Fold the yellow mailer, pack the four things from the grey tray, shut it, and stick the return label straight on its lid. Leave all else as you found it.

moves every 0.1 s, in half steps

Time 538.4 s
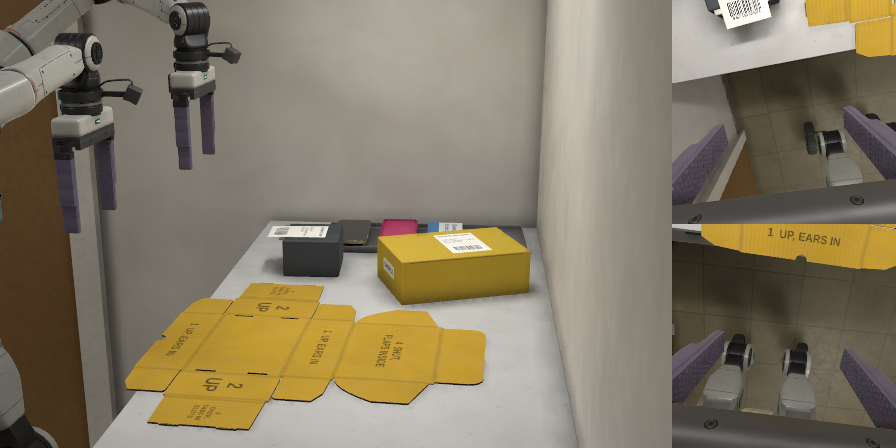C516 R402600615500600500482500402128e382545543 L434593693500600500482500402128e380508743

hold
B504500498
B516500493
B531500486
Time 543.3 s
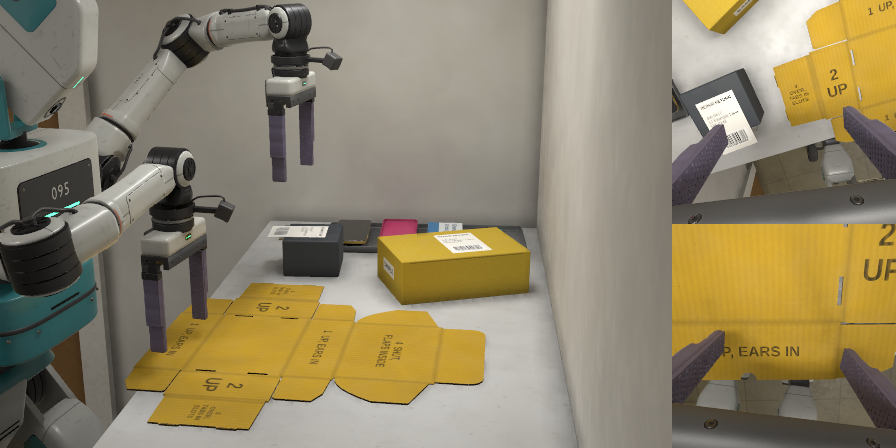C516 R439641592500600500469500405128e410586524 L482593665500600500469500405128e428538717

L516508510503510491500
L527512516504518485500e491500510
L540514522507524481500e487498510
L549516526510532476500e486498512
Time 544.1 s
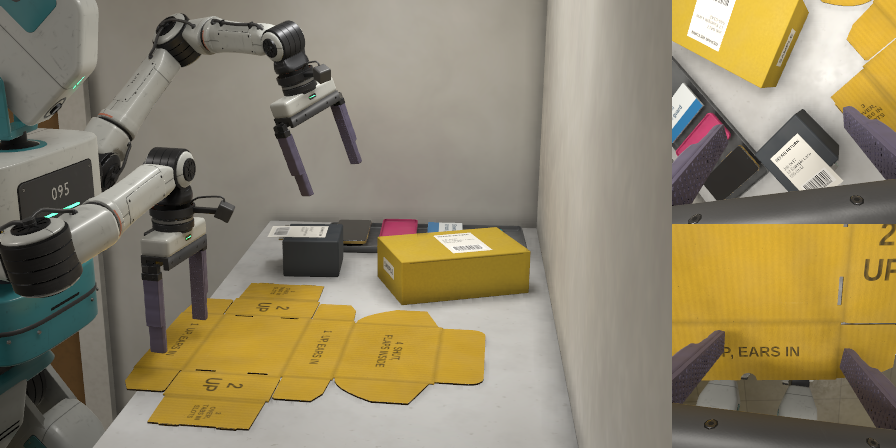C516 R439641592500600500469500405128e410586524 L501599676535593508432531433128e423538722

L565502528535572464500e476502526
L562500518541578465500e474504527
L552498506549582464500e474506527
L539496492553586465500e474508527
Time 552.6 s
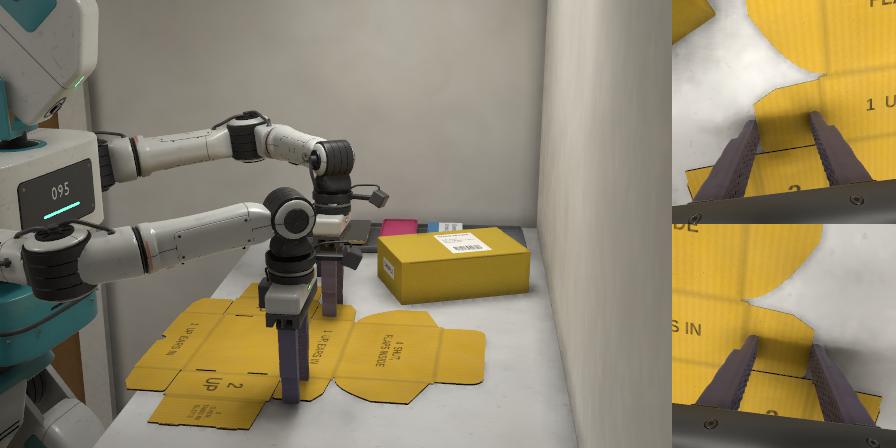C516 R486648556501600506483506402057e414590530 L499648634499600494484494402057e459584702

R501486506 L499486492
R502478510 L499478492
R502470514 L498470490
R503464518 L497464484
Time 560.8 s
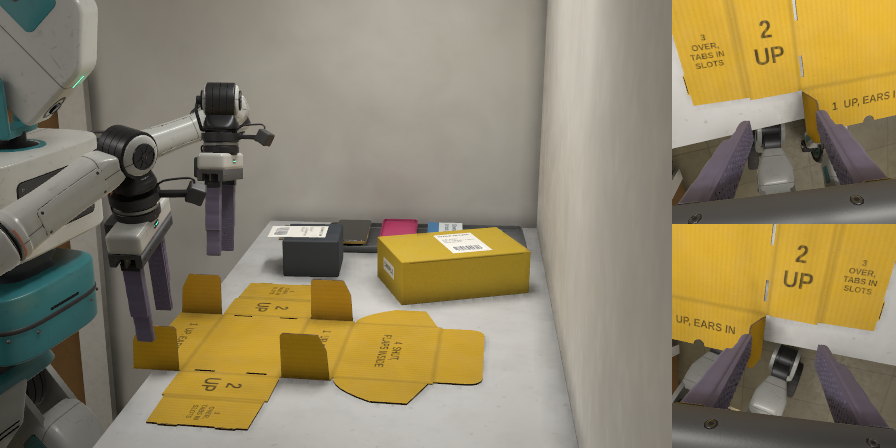C516 R437625560503598518484518403070e384588501 L452625646497598482484482403070e444578730

R567534416486500502500e507496505 L587532563516500499500
R568534418488500502500e507490505 L589534559514500498500
R568534418486500500500e518490511 L589534559512500496500
R565532425488500500500e520494513 L584532555512500496500
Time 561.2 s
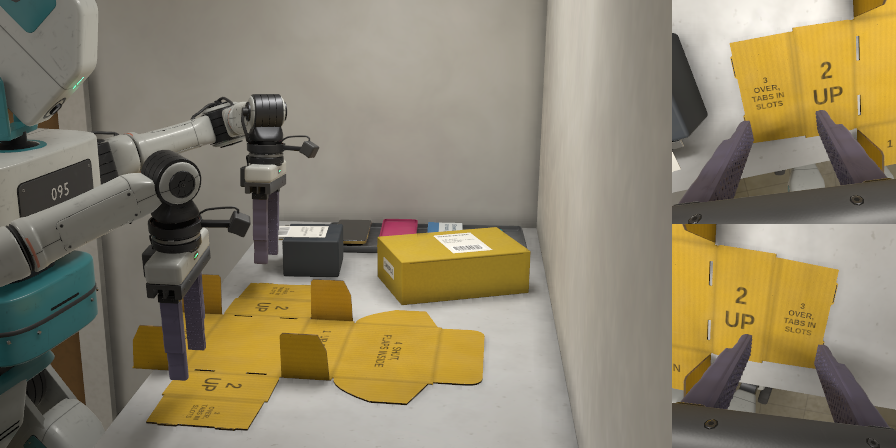C516 R452633542501600509484509402070e387587502 L471633659498600491484491402070e443582732

R541520453492500499500e516500510 L552520534
R516506483 L518506509
L502500502502500498500
R500500500
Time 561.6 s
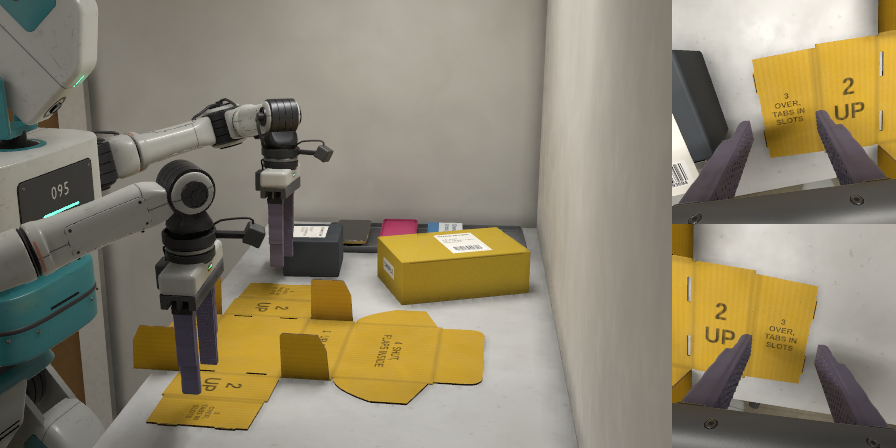C516 R455634538501600507484507402070e388587503 L475635662499600493484493402070e443583732

R500508500 L500506498
R498544500 L499542496
R498578498500502500500 L502576498
R500570498 L502568500
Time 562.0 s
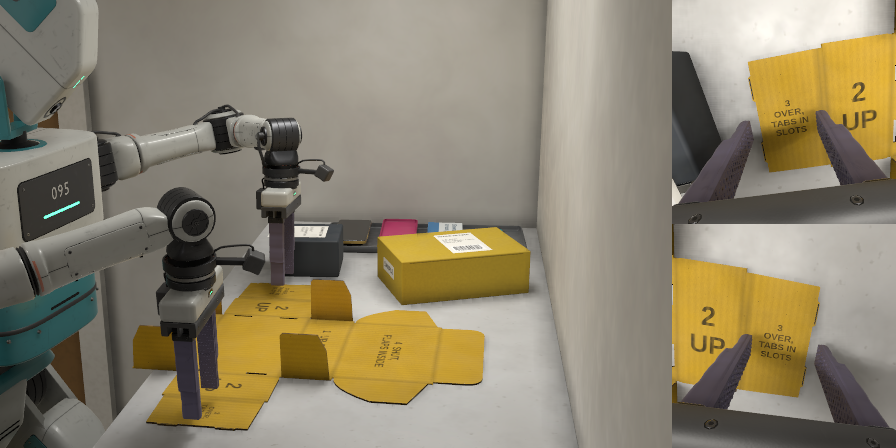C516 R455645538501600506483507402070e387591502 L476645662499600494484494402070e444586733

R500538502 L500538498
R500514512 L498514488
R504504522 L496502478
R503498518 L497496482
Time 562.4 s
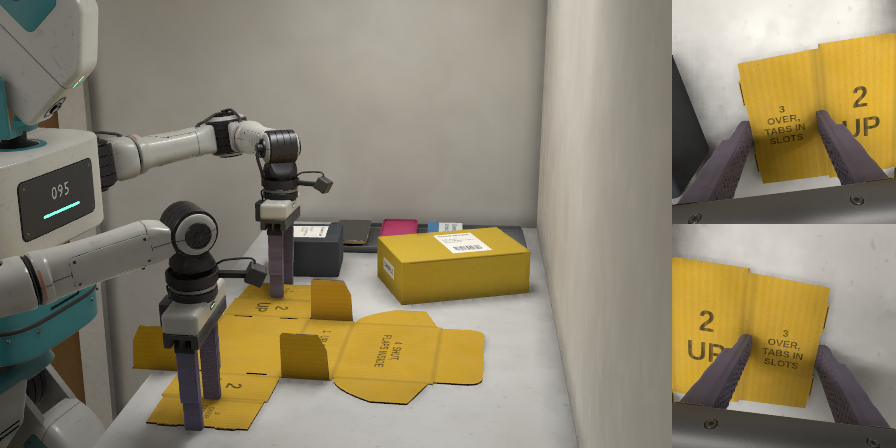C516 R455648540501600506483506402072e388593503 L475648659499600494484494401072e445588732

R502492512 L498492490
R502486512 L498486490
R502480514 L498480488
R503470518 L497470484
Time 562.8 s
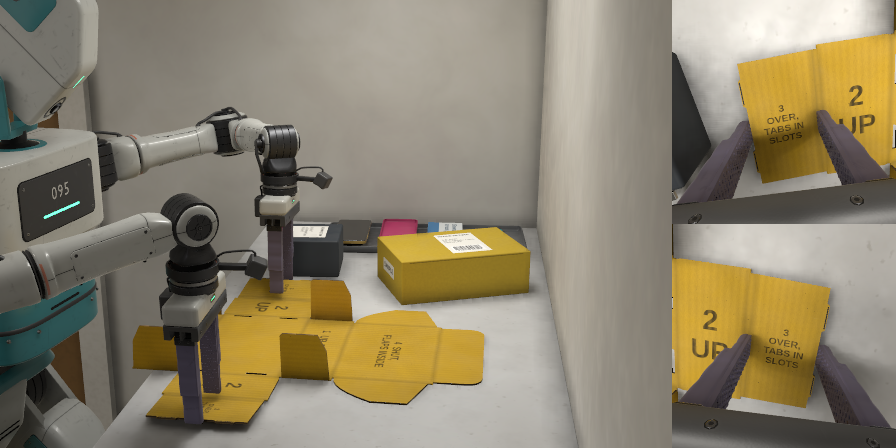C516 R455645540501600505483505402072e388592503 L475645659499600495484495401072e445587731

R504462524 L496462478
R505456534 L497456468
R507454543 L495454456e516474473
R509456557 L493456444
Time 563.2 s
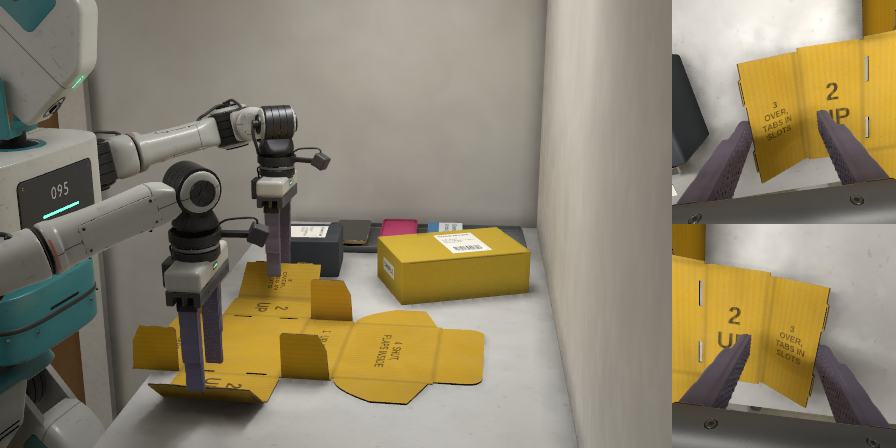C516 R456635546501600505483505402070e392588505 L474635653499600495484495401070e448583727

R511464567 L491464435
R510472563 L490472439
R509476553504502499500 L491476447496498501500
R502474500516510499500 L504472497484490503500
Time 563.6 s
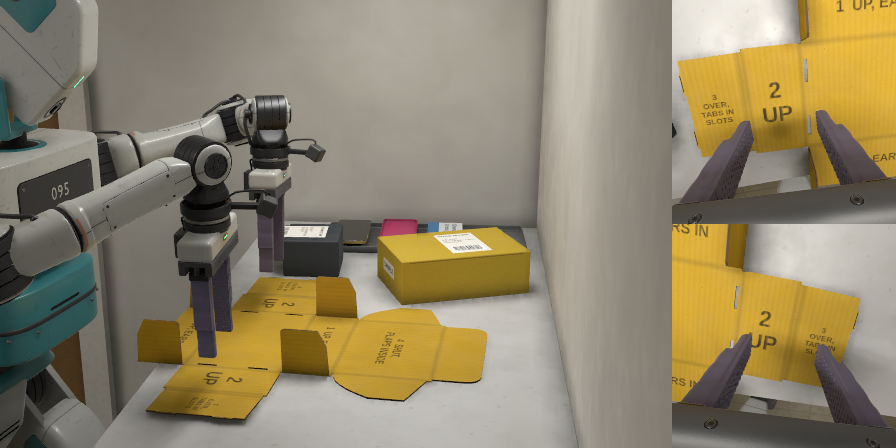C516 R458630558501600508482508402070e399584511 L472629642498600492485492401070e453579717

R496470440528518497500 L516470558473482506500
R492496404532526499500e426520441 L522496596469476509500
R494528400531528503500 L524528597471472511500
R495528434519518503500 L514528563483482507500
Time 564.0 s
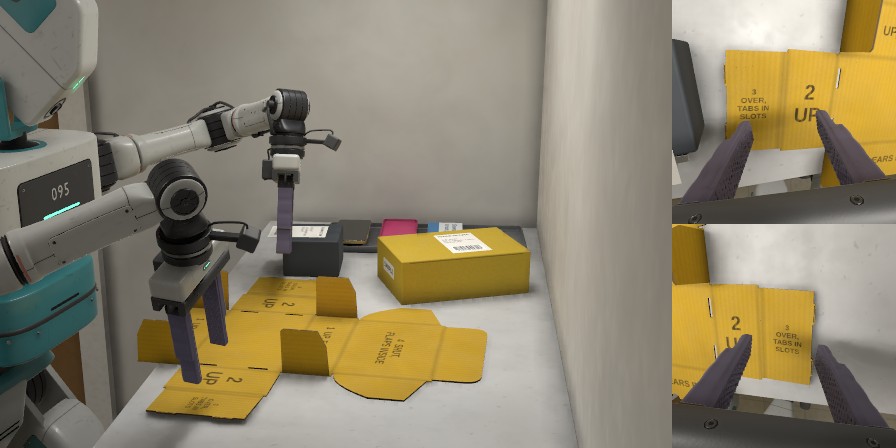C516 R457631538504595529464529411070e385589501 L477630660495595471505471404070e440586737

L506510523494494503500
hold
hold
R500500500500500500500
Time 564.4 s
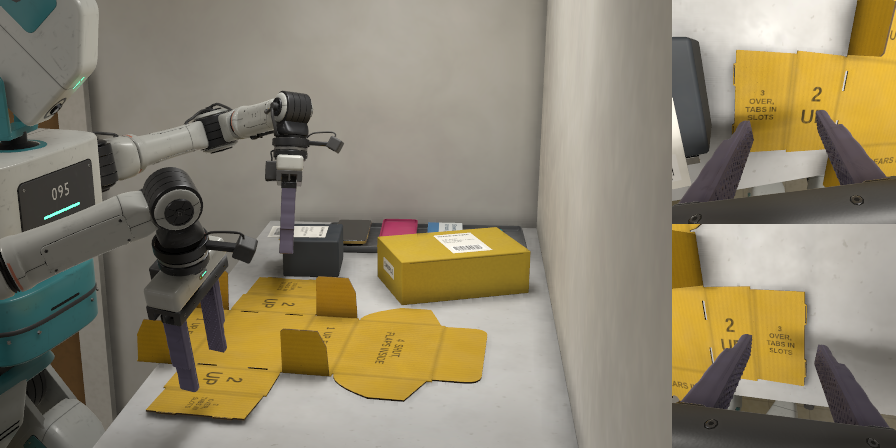C516 R456631538505595530464530412070e384590500 L478631661495595469505470405070e437587739

R500500500
R500508500492494499500 L503508504508508497500
R498522500480484499500 L510520509519520493500
R496532501470480501500 L516530514529528491500
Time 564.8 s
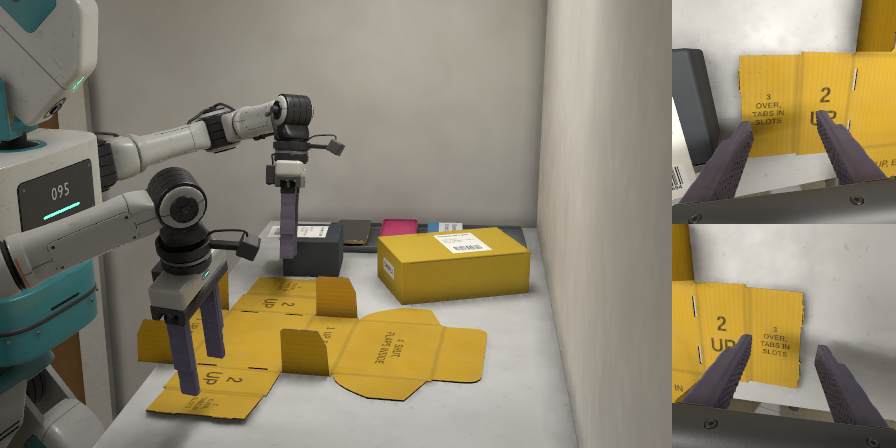C516 R456633538504597524469524408070e385589501 L478633662495597476498476403070e439587737

R496536499468478501500 L516532514531530491500e531484465
R496542501476482500500 L514542512525524492500e520492476
R496554501 L510556511513512494500
R498558500 L503560506504504497500
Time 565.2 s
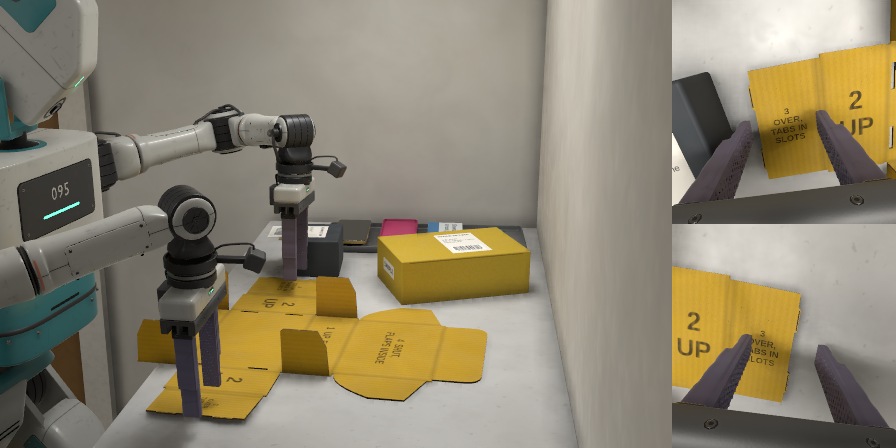C516 R455644538501600507480507402070e387591502 L481644665499600494480494402070e444586732

R500546500 L500546502
R500526500500500500500 L500526500
L500510500
hold
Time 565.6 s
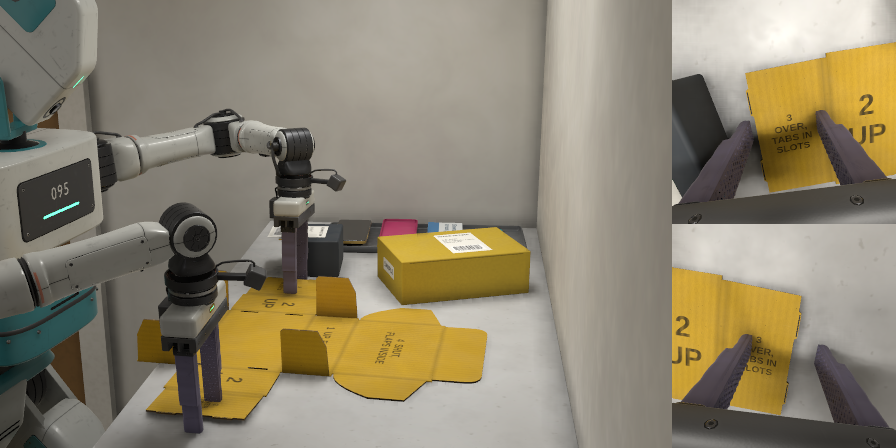C516 R455648538502600507480507402070e387593502 L481648665499600494480494402070e444588733

hold
L498502490
R500504502 L496502478498500500500
R501504504 L495500468
